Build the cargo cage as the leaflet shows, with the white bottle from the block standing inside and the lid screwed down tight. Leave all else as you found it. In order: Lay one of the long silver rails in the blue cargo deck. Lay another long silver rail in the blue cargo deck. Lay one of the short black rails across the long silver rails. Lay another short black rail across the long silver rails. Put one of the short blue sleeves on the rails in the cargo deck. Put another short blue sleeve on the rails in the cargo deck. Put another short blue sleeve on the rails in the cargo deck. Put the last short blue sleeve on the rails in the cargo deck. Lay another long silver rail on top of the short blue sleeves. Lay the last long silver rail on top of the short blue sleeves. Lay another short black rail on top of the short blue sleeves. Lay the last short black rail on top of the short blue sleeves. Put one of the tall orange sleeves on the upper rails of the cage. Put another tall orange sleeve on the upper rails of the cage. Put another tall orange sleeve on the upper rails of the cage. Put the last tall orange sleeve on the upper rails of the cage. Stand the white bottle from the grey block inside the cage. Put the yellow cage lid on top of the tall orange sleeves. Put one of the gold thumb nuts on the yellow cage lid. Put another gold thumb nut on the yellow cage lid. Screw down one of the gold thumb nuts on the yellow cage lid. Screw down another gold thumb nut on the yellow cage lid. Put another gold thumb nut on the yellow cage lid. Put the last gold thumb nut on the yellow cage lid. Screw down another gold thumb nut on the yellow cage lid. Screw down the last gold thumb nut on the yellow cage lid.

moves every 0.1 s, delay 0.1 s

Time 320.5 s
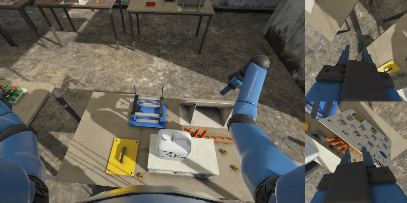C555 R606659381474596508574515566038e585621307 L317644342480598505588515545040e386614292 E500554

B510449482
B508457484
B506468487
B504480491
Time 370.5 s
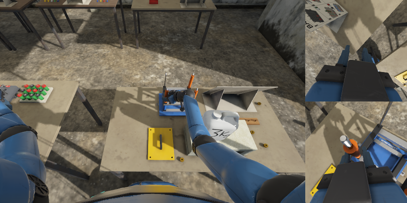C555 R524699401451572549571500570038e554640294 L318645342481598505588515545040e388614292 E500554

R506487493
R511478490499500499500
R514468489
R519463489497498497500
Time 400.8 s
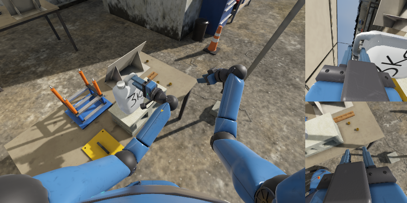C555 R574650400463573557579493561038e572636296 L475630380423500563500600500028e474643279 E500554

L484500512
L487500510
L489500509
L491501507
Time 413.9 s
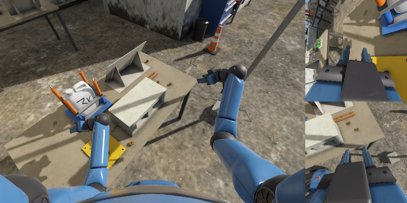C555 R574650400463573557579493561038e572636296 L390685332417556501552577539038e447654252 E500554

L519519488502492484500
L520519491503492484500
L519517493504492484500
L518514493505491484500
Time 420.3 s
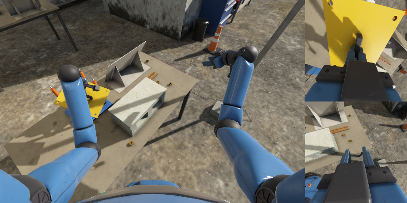C555 R578626411466566567578480559038e576628306 L405647368476593527526479594014e436642288 E500554

L470479537498491493500
L470479534497491491500
L474478530497492489500
L478478527497493489500
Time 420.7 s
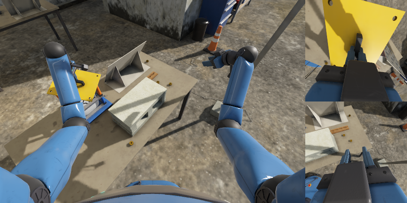C555 R578626411466566567578480559038e576628305 L393638384484597520510482598014e426626307 E500554

L483480521498494492500
L489484516500496495500
L495491508501498498500
L499495502
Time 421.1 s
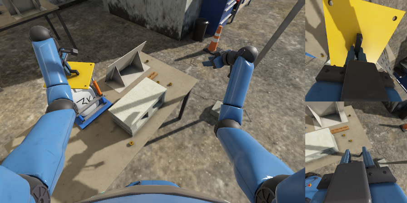C555 R578626411466566567578480559038e576628306 L386631394493598517501483599014e418610317 E500554

hold
hold
hold
B501498502
B503496504
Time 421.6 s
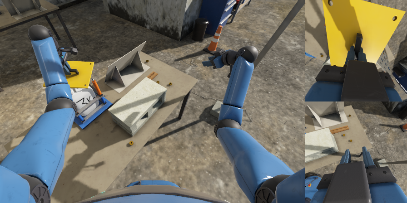C555 R578626411466566567578480559038e576628306 L386631394493598517500483599014e417609318 E500554

B506492507
B509489510
B511486513
B513483516
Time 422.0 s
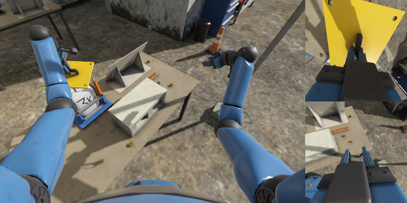C555 R578626411466566567578480559038e576628306 L386631394493598517500483599014e418609318 E500554

B515480519
B517477522
B519475524
B521472527
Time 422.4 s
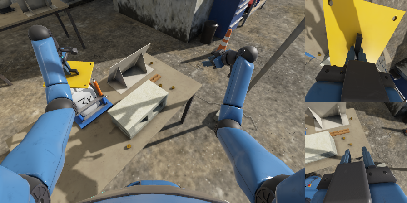C555 R578626411466566567578480559038e577628307 L386631394493598517500483599014e418609318 E500554

B523470529
B525467531
B527466532
B528464535
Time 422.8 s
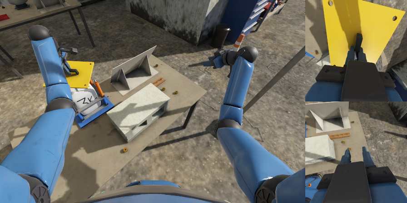C555 R578626411466566567578480559038e576628306 L386631394493598517500483599014e418609318 E500554

B530462537
B531460538
B532460539
B533459540
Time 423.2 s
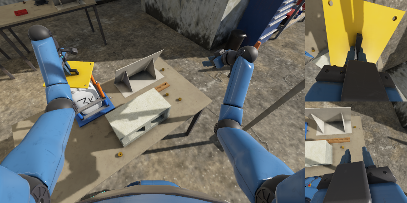C555 R578626411466566567578480559038e576628306 L386631394493598517500483599014e418609318 E500554

B533457541
B534456541
B534457542
B535457542
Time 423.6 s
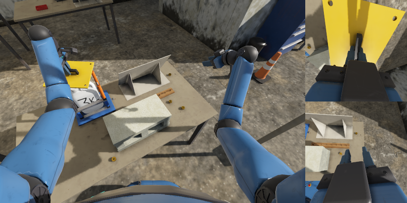C555 R578626411466566567578480559038e576628306 L386631394493598517500483599014e418609318 E500554

B534456542
B535456542
B534457542
B533458541
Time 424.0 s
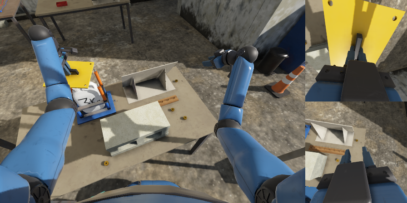C555 R578626411466566567578480559038e576628306 L386631394493598517500483599014e417609318 E500554

B532459539
B532460538
B530461538
B529463536
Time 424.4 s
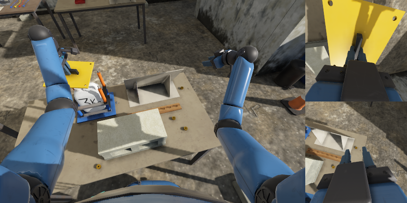C555 R578626411466566567578480559038e577628308 L386631394493598517500483599014e418609318 E500554

B528465534
B526466532
B524468530
B522471528
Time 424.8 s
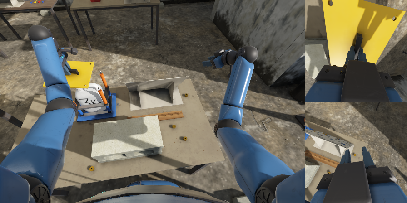C555 R578626411466566567578480559038e576628305 L386631394493598517500483599014e417609317 E500554

B521474526
B519476523
B516478520
B514481518
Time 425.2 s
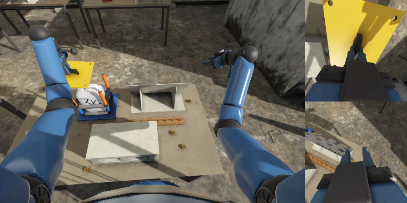C555 R578626411466566567578480559038e575628306 L386631394493598517500483599014e417609318 E500554

B512485515
B509488512
B507490509
L499498498 B505493506
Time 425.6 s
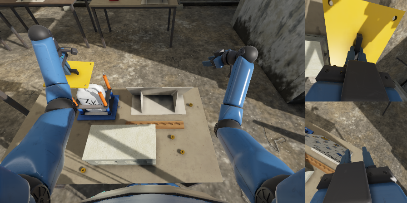C555 R578626411466566567578480559038e575628305 L386631394493598517500483599014e417609317 E500554

hold
hold
hold
hold
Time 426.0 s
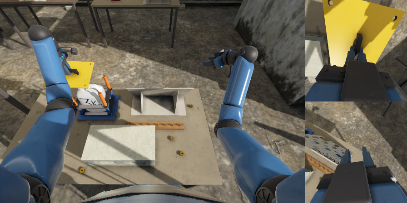C555 R578626411466566567578480559038e575628305 L386631394493598517500483599014e417609317 E500554

L500498499
hold
hold
hold
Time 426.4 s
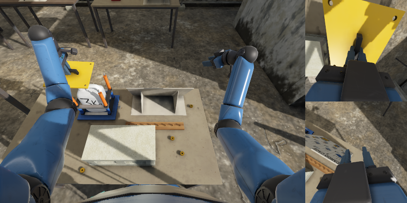C555 R578626411466566567578480559038e576628306 L386631394493598517500483599014e417609318 E500554

hold
L500499498
L501505497498500499500
L501512496496500498500
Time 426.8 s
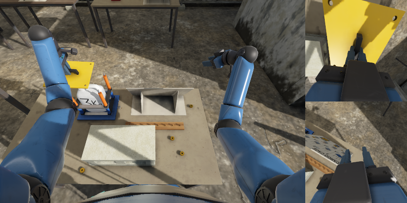C555 R578626411466566567578480559038e576628306 L386631394493598517500483599014e417609317 E500554

L502517495494500498500
L502520493493500498500
L502519493494500498500
L502516493495500498500
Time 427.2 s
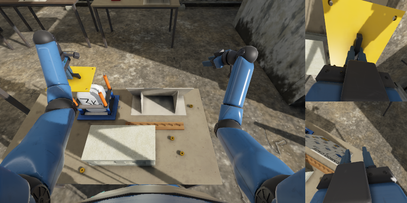C555 R578626411466566567578480559038e576628306 L387639392496600508500492600014e417609317 E500554

L502512493496500498500
L502509494497500498500
L501505497498500499500
L501502498
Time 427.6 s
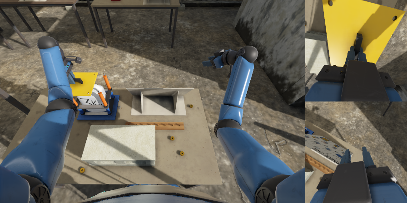C555 R578626411466566567578480559038e576628306 L387646389499600501500499600014e417609317 E500554

L501499499499500500500
hold
hold
L500498499
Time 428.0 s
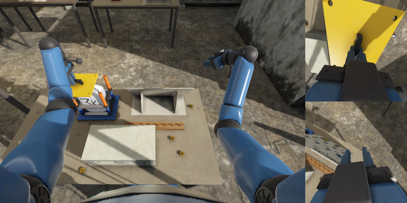C555 R578626411466566567578480559038e576628306 L387647389500600500500500600014e417609317 E500554

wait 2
L504498503
L508499507
L511499511
L513498514
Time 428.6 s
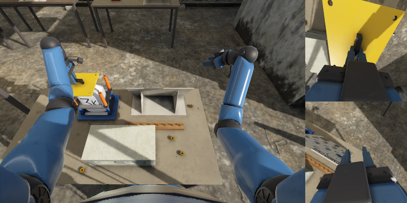C555 R578626411466566567578480559038e576628306 L389647390500600500500500600014e418608318 E500554

L514498515
L513499513
L510498511500501500500
L508498508
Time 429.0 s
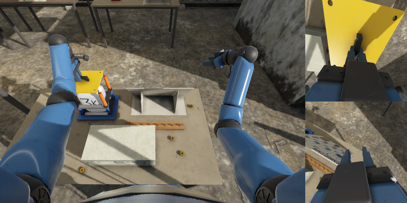C555 R578626411466566567578480559038e576628306 L395648397500600500500500600014e421603322 E500554

L505498505
L503498502
hold
L501499500
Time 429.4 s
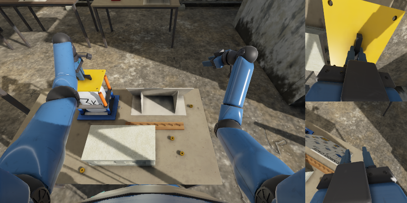C555 R578626411466566567578480559038e576628306 L397648399500600499501501600014e422599324 E500554

L500501499
L500501499
L500502499
L500502499
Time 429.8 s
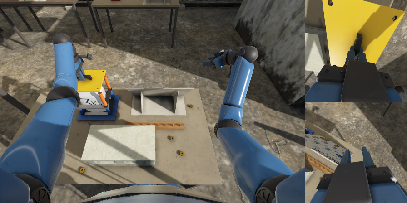C555 R578626411466566567578480559038e576628306 L397649400500600499501501600014e422599324 E500554

L500503499
L500503500
hold
hold
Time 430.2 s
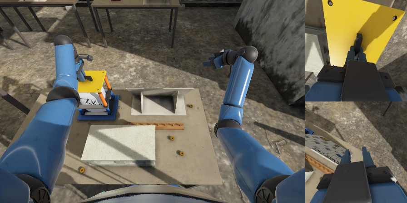C555 R578626411466566567578480559038e576628306 L397651400500600499501501600014e422600324 E500554

hold
L500498499
hold
L500502499
L500506499
L500509499
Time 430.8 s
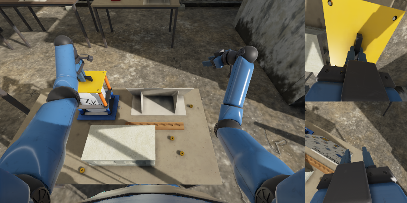C555 R578626411466566567578480559038e576628306 L397651400500600499501501600014e422600324 E500554

L500510499
L500507499
L500507499
hold
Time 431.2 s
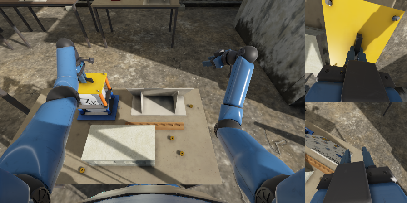C555 R578626411466566567578480559038e575628306 L397654400500600499501501600014e421599325 E500554

hold
hold
hold
L500498500500500500500
hold
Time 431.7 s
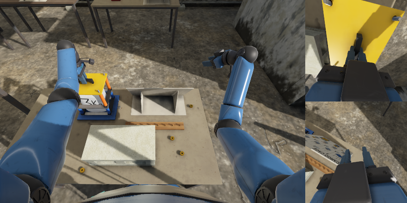C555 R578626411466566567578480559038e576628306 L397656400500600500500500600014e422601324 E500554

hold
hold
L500500499500500500514
hold
hold
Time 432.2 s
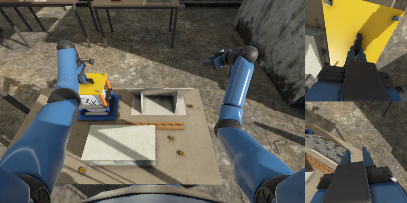C555 R578626411466566567578480559038e576628306 L397656400500600500500500600014e422601324 E500554

hold
hold
hold
R500500499500500500507 L500499500
R497507496499499498500 L500492500499500500500
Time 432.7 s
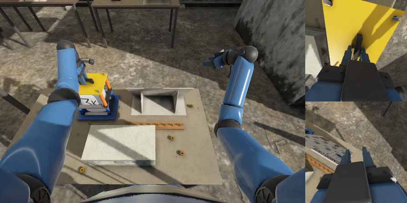C555 R578626411466566567578480559038e576628306 L397656400500600500500500600028e422601324 E500554

R493515492498497495500 L500483500
R489521488496495493500 L500474501
R486525484495494493500 L498466505502500500500
R483529479495493492500 L496459510504500501500
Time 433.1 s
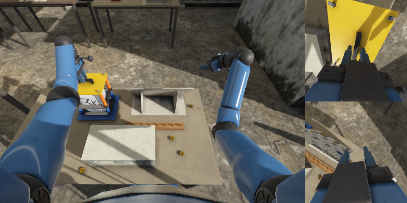C555 R575632408468570563574478563045e573630304 L397649400500600499500501600028e422599325 E500554

R480530475495492491500 L495456514505500502500
R478529470494492493500 L496458515506500502500
R475527465493492495500 L496462514506500502500
R474526462492492497500 L496468511505500501500
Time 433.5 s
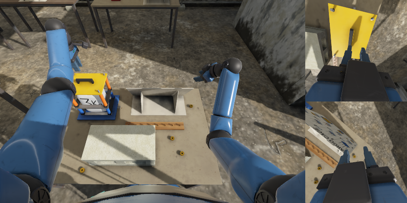C555 R566645397470579554564475573045e568637297 L395631406497600507500493600028e421591327 E500554

R474525460491492498500 L497475508504500501500
R476528460488493498500 L498486504
R479531460486494497500
R483534462485494495500
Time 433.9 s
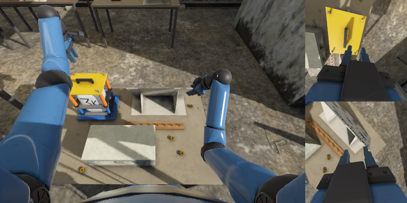C555 R555657380468587539554483582045e562643287 L394620410496599513501487599028e420585329 E500554

R486536463485494494500 L500500500
R489538463487495492500
R490538464490496489500
R488538467493494488500
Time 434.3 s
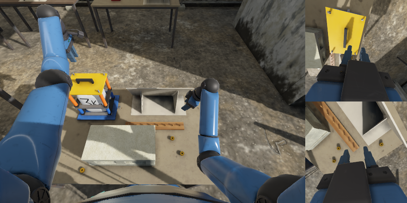C555 R549671365473594519547495588045e558647279 L394620409496599513501487599028e420585329 E500554

R486537470496491489500
R484537472498489490500
R484536475499488492500
R485533478498488494500
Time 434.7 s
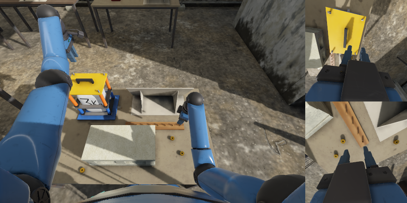C555 R543690349490599508534496594045e554651268 L394620410496599513501487599028e420585329 E500554

R487529480497488495500
R490525482497490496500
R492521484498491497500
R494515488498493498500
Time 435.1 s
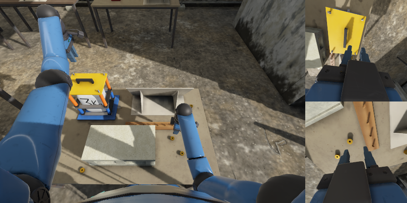C555 R537703340497600503517498599045e552653260 L394620410496599513501487599028e420585329 E500554

R496512490498495499500
R497508494499497499500
R498505496499498499500
hold
